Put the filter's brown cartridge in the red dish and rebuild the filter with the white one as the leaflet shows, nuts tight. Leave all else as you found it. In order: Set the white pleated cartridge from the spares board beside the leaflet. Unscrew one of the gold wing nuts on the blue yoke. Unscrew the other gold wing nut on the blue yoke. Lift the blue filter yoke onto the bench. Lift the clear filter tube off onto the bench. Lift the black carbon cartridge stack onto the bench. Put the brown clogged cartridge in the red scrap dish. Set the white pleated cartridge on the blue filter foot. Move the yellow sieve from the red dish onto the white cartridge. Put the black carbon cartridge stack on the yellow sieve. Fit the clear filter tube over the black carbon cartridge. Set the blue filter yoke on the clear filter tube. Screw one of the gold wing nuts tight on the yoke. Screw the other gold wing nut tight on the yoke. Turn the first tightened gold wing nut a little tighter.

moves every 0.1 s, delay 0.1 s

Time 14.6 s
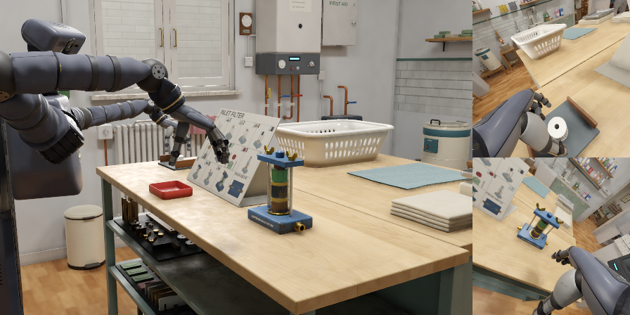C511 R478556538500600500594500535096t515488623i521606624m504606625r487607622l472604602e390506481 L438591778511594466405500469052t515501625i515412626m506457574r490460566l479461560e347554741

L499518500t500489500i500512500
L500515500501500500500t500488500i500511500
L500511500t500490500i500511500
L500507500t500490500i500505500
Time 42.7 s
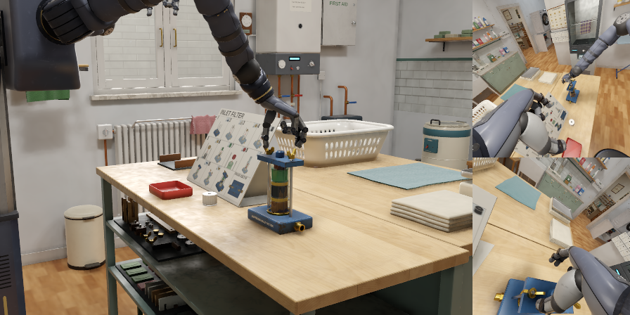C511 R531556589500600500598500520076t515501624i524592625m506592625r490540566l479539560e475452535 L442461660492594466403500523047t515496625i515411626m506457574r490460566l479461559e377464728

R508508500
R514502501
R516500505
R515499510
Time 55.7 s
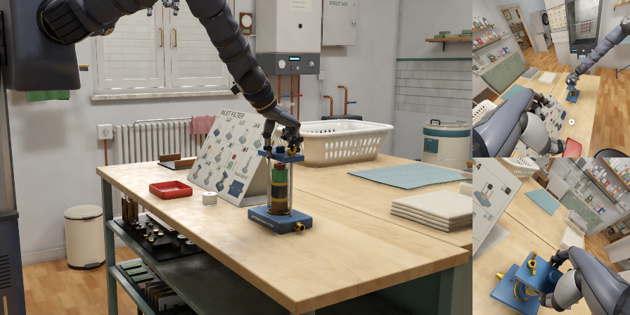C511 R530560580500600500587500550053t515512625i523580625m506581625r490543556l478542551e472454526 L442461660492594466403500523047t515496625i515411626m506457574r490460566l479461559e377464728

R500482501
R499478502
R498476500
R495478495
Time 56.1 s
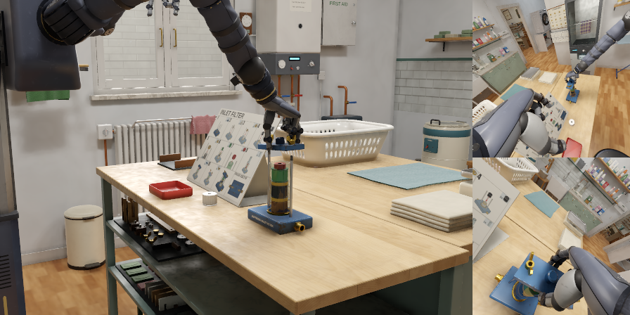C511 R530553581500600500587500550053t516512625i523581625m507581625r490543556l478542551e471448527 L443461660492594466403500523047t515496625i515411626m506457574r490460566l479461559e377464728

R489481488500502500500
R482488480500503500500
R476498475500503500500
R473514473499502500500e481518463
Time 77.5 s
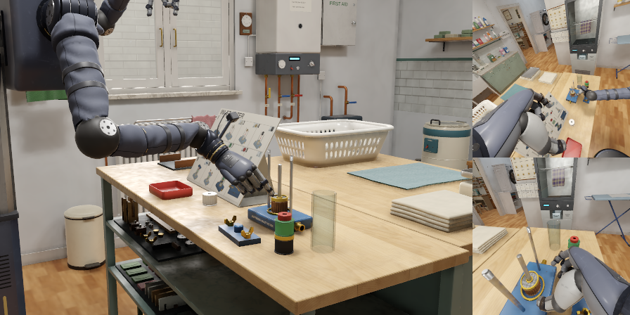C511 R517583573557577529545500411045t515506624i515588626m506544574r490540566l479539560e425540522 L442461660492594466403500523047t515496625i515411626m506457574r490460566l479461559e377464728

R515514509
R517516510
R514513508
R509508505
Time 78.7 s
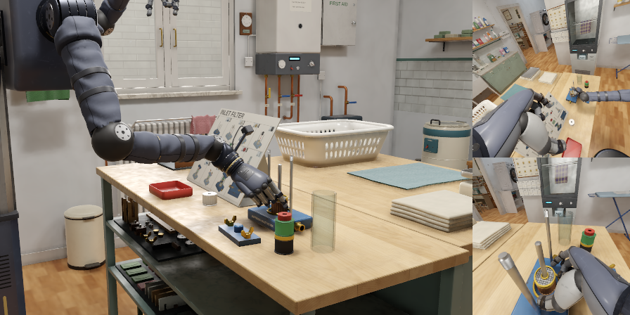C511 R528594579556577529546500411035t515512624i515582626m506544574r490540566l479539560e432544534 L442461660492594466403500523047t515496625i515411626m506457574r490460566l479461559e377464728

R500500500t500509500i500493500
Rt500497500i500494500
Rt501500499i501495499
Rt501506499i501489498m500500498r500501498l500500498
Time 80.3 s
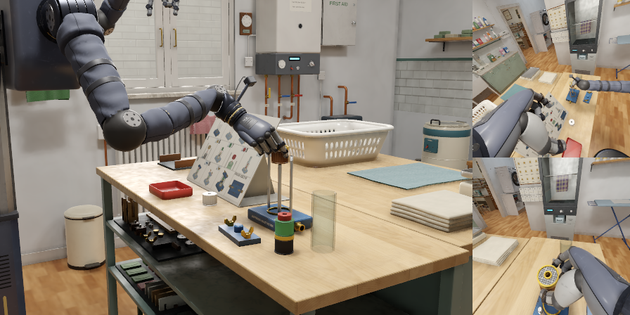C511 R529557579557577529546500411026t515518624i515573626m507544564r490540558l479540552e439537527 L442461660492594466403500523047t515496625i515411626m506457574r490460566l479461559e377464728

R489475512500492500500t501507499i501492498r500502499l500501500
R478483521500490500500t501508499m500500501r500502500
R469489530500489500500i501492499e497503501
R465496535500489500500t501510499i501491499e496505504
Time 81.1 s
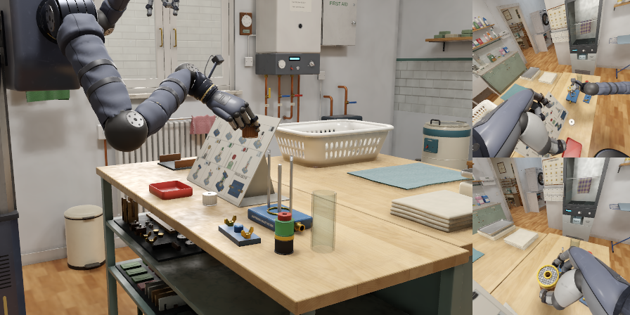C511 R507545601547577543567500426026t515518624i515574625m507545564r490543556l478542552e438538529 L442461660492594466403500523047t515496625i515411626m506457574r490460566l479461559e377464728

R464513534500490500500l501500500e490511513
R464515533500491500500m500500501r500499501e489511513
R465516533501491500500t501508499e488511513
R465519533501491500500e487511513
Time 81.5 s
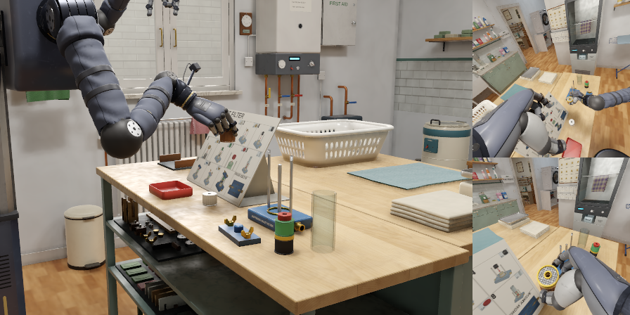C511 R491551616541577549577500436027t515517624i515574626m507545563r490543556l479542551e434543535 L442461660492594466403500523047t515496625i515411626m506457574r490460566l479461559e377464728

R465520532500491500500e486510513
R466522531500491501500e486509513
R466523530500491501500e486509512
R466524530500491500500e486508511
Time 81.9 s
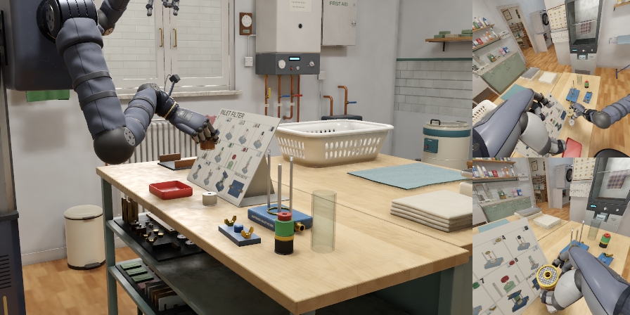C511 R474561632533577555586500449027t515517624i515574626m507545564r490542557l479542551e427549543 L442461660492594466403500523047t515496625i515411626m506457574r490460566l479461559e377464728

R467526529500491500500e487507511
R468528528500491500500e487507511
R469528528501491500500l500500501e488506511
R470529527501491500500t500510499i501490498e490505510
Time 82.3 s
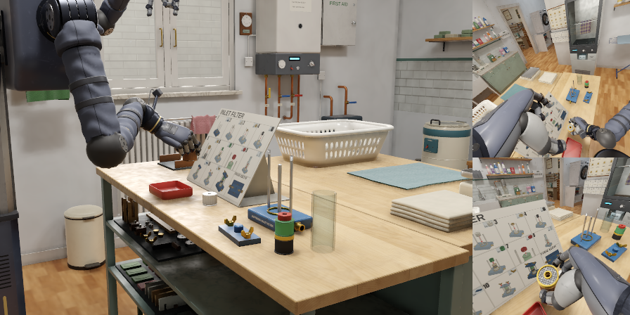C511 R460573645525577559592500460027t515517624i515574626m507545564r490542557l479542551e421552548 L442461660492594466403500523047t515496625i515411626m506457574r490460566l479461559e377464728

R472530524500491501500t501509499i501491499
R477527519500491501500t501510499i501489498m500500499l500500499
R483523514500492500500t501512498i501488498r500501499
R490518508500494500500t501514498i502486497
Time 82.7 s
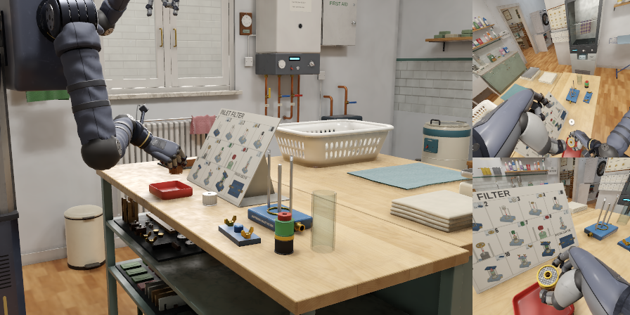C511 R449584654518577561596500471027t515517624i515573626m507545564r490542557l478542552e418553551 L442461660492594466403500523047t515496625i515411626m506457574r490460566l479461559e377464728

R495513504500496500500t501512498i502488498
R498507501t501510498i502490498
Rt500508499i500492499
Ri500492499
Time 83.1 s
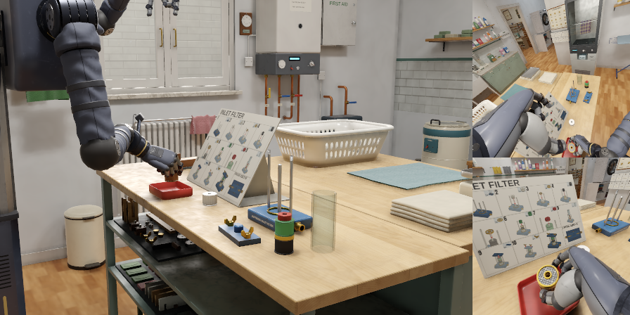C511 R446590656514577562597500478026t515517624i516573626m507545563r490543556l478542551e417553552 L442461660492594466403500523047t515496625i515411626m506457574r490460566l479461559e377464728

Rt501509499m500500501l500500501
Rt501508499r499500501
hold
R500501499
R500509499
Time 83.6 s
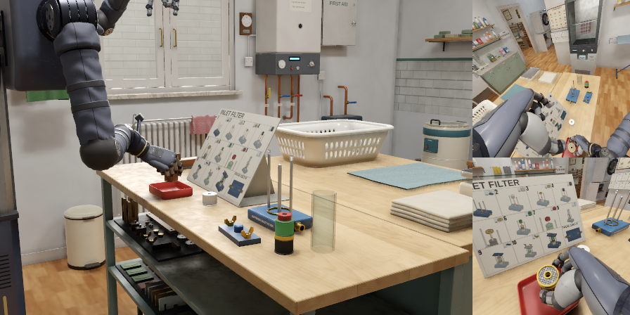C511 R446590656514577562597500478027t515517624i515574626m507545564r490543557l478542552e417553552 L442461660492594466403500523047t515496625i515411626m506457574r490460566l479461559e377464728

R500518499e502499499
R500521499
R501520499
R500516499
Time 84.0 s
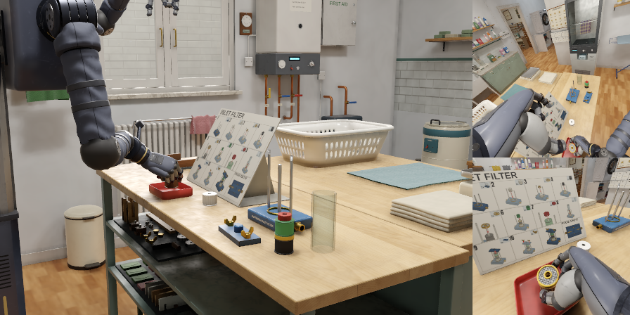C511 R446597656514577562597500477027t515517624i515574626m507545564r489543557l478542552e417553552 L442461660492594466403500523047t515496625i515411626m506457574r490460566l479461559e377464728

R500511499
hold
R500501500
hold
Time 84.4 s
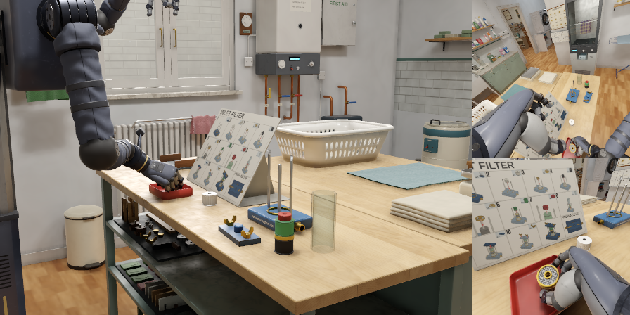C511 R446601656514577563597500477027t515517624i515574626m507545564r489543557l478542552e417553552 L442461660492594466403500523047t515496625i515411626m506457574r490460566l479461559e377464728

hold
R500501500t500506500i501494499
Rt500502500i500498500
Rt500499500i500501500
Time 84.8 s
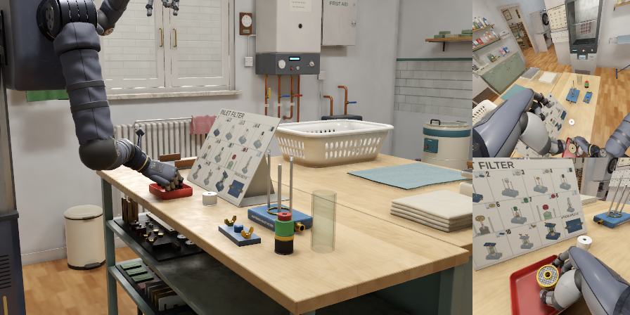C511 R446601656514577563597500477028t515516624i515574626m507545564r489543557l478542552e417553552 L442461660492594466403500523047t515496625i515411626m506457574r490460566l479461559e377464728

Rt500498500i500502500
Rt500497500i500503500
R500499498t500496500i500504500
R498492491t500489500i500513500m500499505r500500502l500500501
R496485483t500485500i500517500m500499507r501497504l501497503
R496481478500501500500t500489500m500499507r500499504l501498503
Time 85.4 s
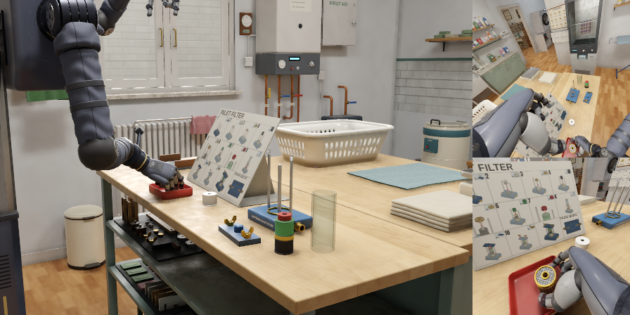C511 R446598652514577562597500477045t515506625i515587626m507544568r490542559l478541553e416553548 L442461660492594466403500523047t515496625i515411626m506457574r490460566l479461559e377464728

R497481477500504500500m500500505e499496481
R503484473499512500500m500500503r500500502l500500502e494498486
R512488469499519501500m500500502r500500502e488500491
R522492466499525501500r500500502l500500502e487501497
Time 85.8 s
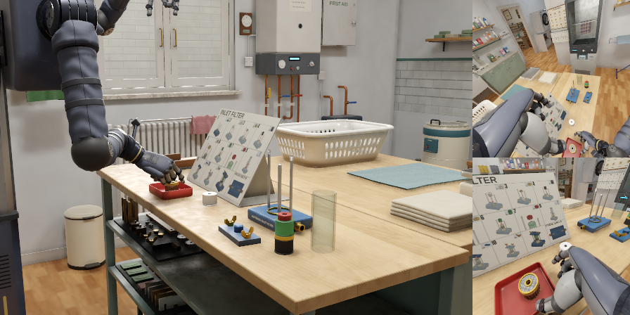C511 R446592642521577560594500466053t515500624i515594626m507543573r490541562l478539556e415552542 L442461660492594466403500523047t515496625i515411626m506457574r490460566l479461559e377464728

R530497465498528501500m500500501r500500502e489502503
R535502469498527501500r500500502l501500502e493504510
R536505476498525501500e497505516
R532508485499522500500r500499501e499505521
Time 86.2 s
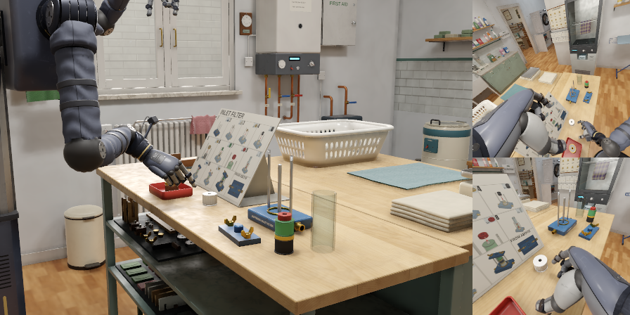C511 R462591626542579544571501430053t515500624i515594626m506543574r490541565l479539558e411553544 L442461660492594466403500523047t515496625i515411626m506457574r490460566l479461559e377464728

R526509492499518500500r500499501l500500501
R518508497499512501500i500499500
R510505501499508501500
R504503501
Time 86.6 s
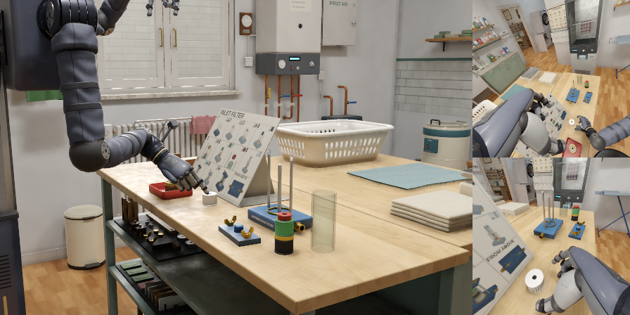C511 R471595624549580533555501417053t515500624i515593626m506543574r490540566l478539559e411554552 L442461660492594466403500523047t515496625i515411626m506457574r490460566l479461559e377464728

hold
hold
R500500500
hold
hold
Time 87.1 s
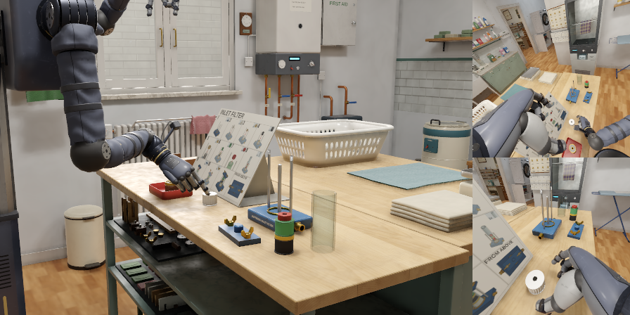C511 R471595624550580533555500416053t515500624i515593626m506543574r490540566l478539559e411555553 L442461660492594466403500523047t515496625i515411626m506457574r490460566l479461559e377464728

R509508506t500508500i500494500
R517516511500501500500t500512500i500490500
R517516512t500511500
R513513509t500511500i500491500
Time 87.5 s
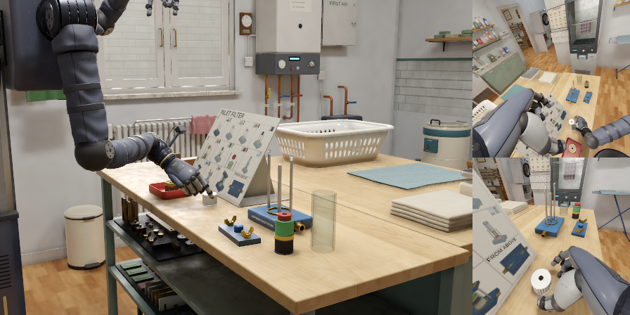C511 R476599627550580532554500416041t515509625i515585626m506543574r490540566l478539559e413555556 L442461660492594466403500523047t515496625i515411626m506457574r490460566l479461559e377464728

R508507505t500510500i500491500
R502502501t500509500i500489500
Rt500508500i500494500
Rt500498500
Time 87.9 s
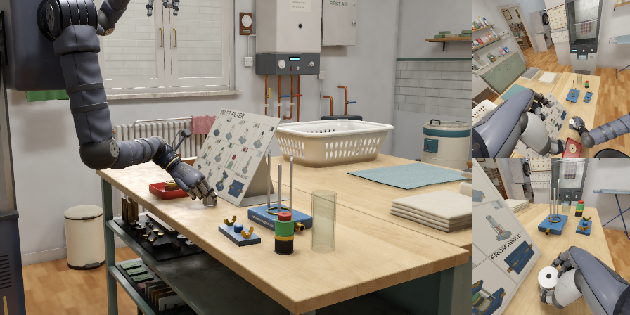C511 R479602629550580532554500416026t515519625i515576626m507543574r490540566l478539559e414555560 L442461660492594466403500523047t515496625i515411626m506457574r490460566l479461559e377464728

Rt501503499i501492498m500500499
Rt501509498i502487497m500500497r500500497l501500498
R500499500t501515497i502485497
R500495500m500500497r500500497l501500497
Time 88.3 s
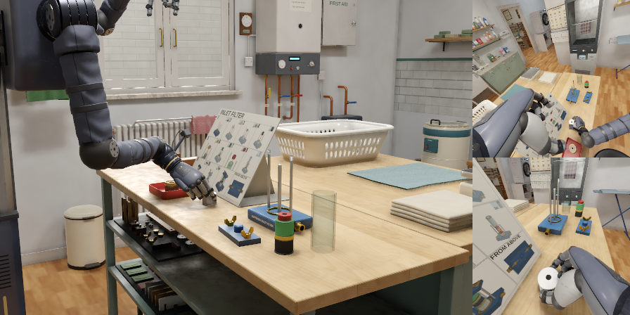C511 R479602629550580532554500416025t515518624i515572625m507543572r490540564l479539558e414555560 L442461660492594466403500523047t515496625i515411626m506457574r490460566l479461559e377464728

R500491500t501516497m500500497r500500497e504499497
R500486499i501486497m500500497l501500498
R501481499m500500497r500500497l500500498
R503475493
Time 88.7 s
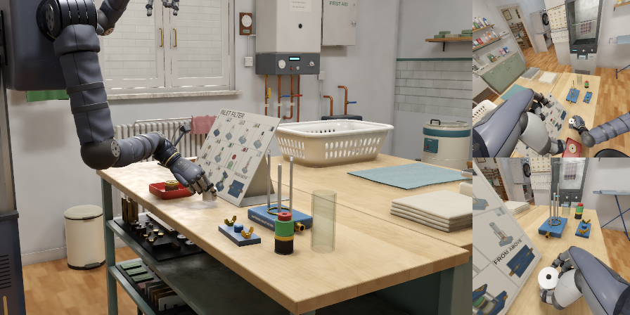C511 R479597628550580532554500416024t515519624i515573625m507544569r490540561l479539555e415555559 L442461660492594466403500523047t515496625i515411626m506457574r490460566l479461559e377464728

R508469486500501499500m500500497r500501497l500500498
R513463478e510496482
R518460473500502500500m500500497r500501497l500501498e514494479
R521461470e515493479
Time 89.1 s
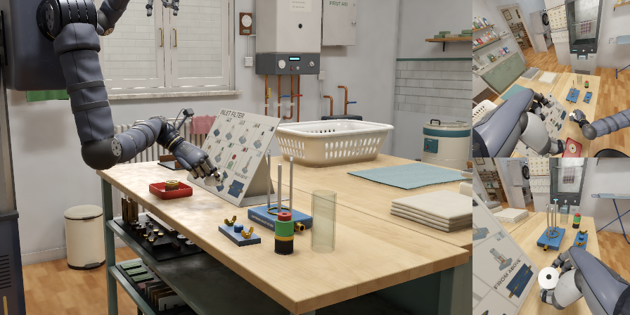C511 R483583621551580532553500415024t515519624i514573625m507544565r490541558l479539553e417554554 L442461660492594466403500523047t515496625i515411626m506457574r490460566l479461559e377464728

R524462469500502500500e516492479
R526463468m500501499r500501499l500501499e517491480
R528465468e517490481
R530467468500502500500e518489482
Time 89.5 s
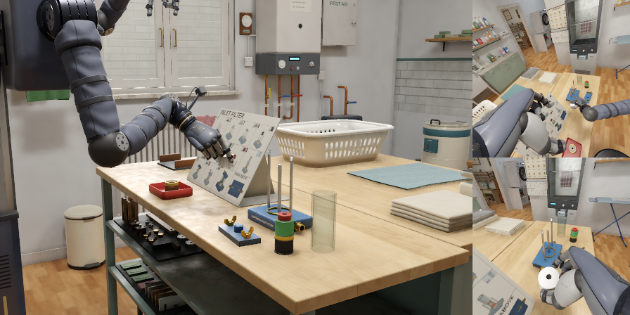C511 R495565606551580531551500414025t515519624i514573625m507544563r490542556l478541551e426549542 L442461660492594466403500523047t515496625i515411626m506457574r490460566l479461559e377464728

R532469468e519487483
R535472468500502499500e519486483
R537475468499502499500e519486484
R540480469499502500500e518486487
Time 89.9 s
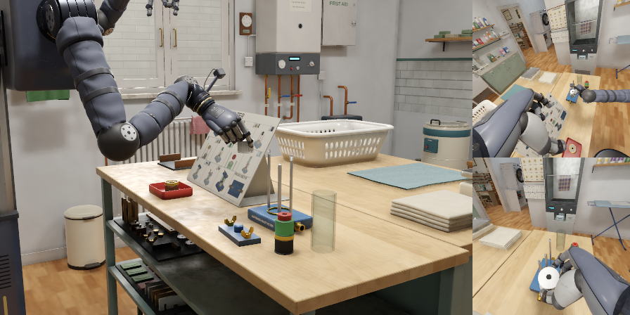C511 R508553594552580530549500413025t515519624i514573625m507544563r490542556l478541551e432545537 L442461660492594466403500523047t515496625i515411626m506457574r490460566l479461559e377464728

R541485470500502500500e516486489
R538493475500502499500e513489492
R531503480500502499500e509493495
R519514489e502498498
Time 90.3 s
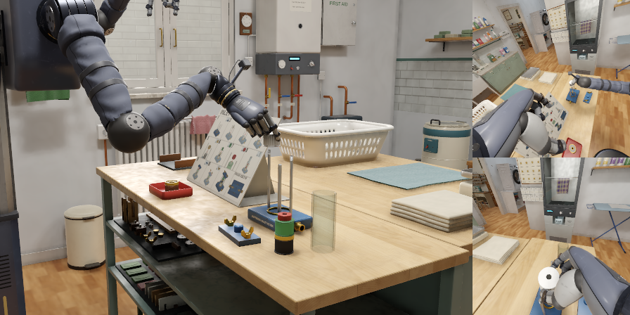C511 R525549582553580528547500412025t515519624i514573625m507544563r490542556l478541551e439539532 L442461660492594466403500523047t515496625i515411626m506457574r490460566l479461559e377464728

R508520496500501500500
R501520499
R499515500
R499509500
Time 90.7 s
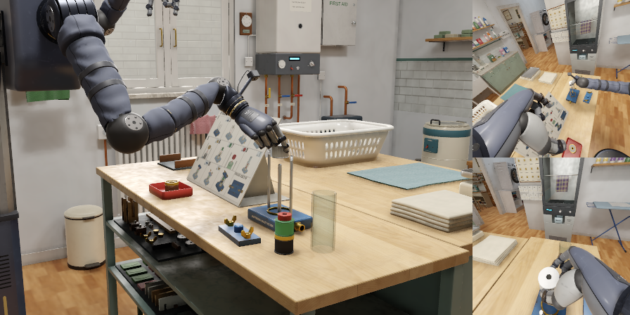C511 R529556579553580527546500411025t515519624i514573625m507544563r490542556l478541551e439539531 L442461660492594466403500523047t515496625i515411626m506457574r490460566l479461559e377464728

hold
hold
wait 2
R499501501
R499503501500500502500
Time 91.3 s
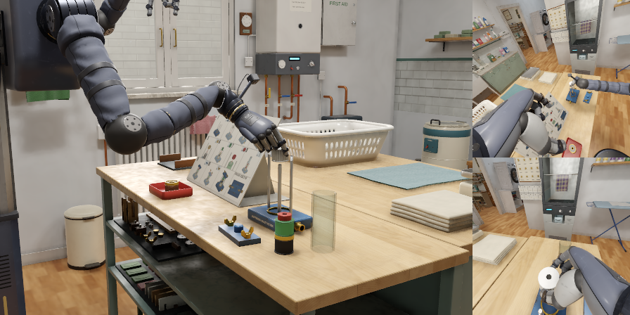C511 R529558579554580527546500411025t515519624i514573625m507544563r490542556l478541551e438540532 L442461660492594466403500523047t515496625i515411626m506457574r490460566l479461559e377464728

R500505501
R501505500500500501500
R500506500
R499506500
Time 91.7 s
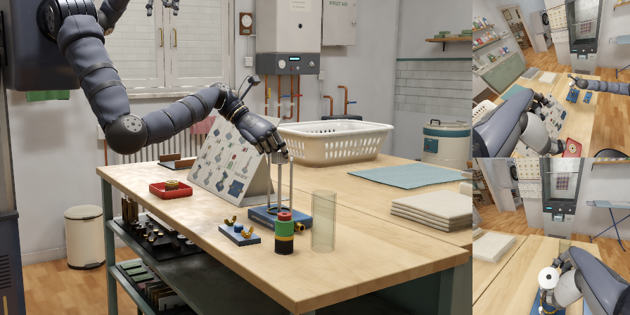C511 R529560580552581527546501411025t515519624i514573625m507544563r490542556l478541551e438540532 L442461660492594466403500523047t515496625i515411626m506457574r490460566l479461559e377464728

R499505500
hold
hold
R500508500
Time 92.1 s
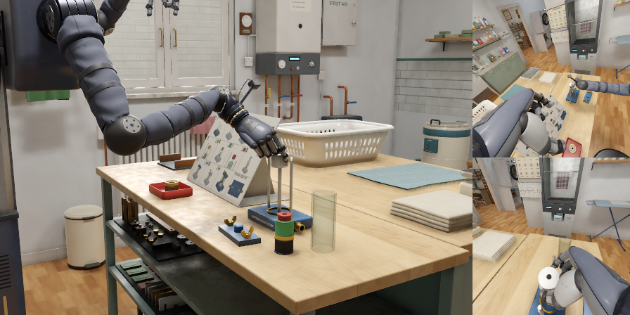C511 R529562580552581527546501411025t515519624i514573625m507544563r490542556l478541551e437541532 L442461660492594466403500523047t515496625i515411626m506457574r490460566l479461559e377464728

R500518500e497501500
R500528500e494503501
R500534500e493505503
R499537500e492506504
